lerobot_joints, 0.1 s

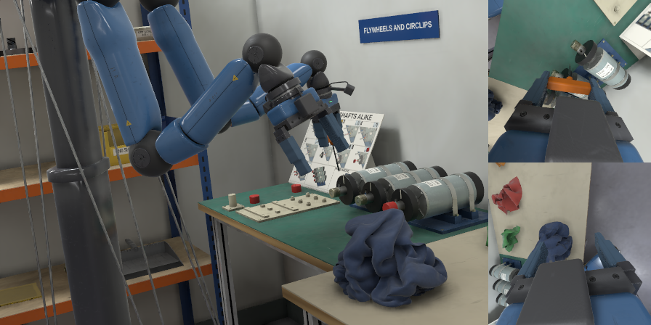R joints 12 6 125 0 -105 33, 506 -306 330, 43 -9 -90, -65 -72 -24, 94. L joints 24 12 105 0 -109 128, 485 395 250, 13 7 -99, 47 87 12, 75. Torso joints 823. Camera 595 -1547 562, -19 97 -18, 98 17 -11
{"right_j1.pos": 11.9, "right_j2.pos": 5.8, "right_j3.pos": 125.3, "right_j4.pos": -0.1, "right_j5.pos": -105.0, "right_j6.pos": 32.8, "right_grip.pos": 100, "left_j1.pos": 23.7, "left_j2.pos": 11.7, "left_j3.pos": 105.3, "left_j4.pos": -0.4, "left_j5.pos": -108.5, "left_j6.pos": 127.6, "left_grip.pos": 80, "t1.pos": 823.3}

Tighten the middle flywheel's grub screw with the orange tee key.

{"right_j1.pos": 12.0, "right_j2.pos": 5.8, "right_j3.pos": 125.3, "right_j4.pos": -0.1, "right_j5.pos": -105.0, "right_j6.pos": 32.8, "right_grip.pos": 100, "left_j1.pos": 19.1, "left_j2.pos": 17.2, "left_j3.pos": 97.6, "left_j4.pos": -0.1, "left_j5.pos": -109.1, "left_j6.pos": 149.4, "left_grip.pos": 69, "t1.pos": 823.3}
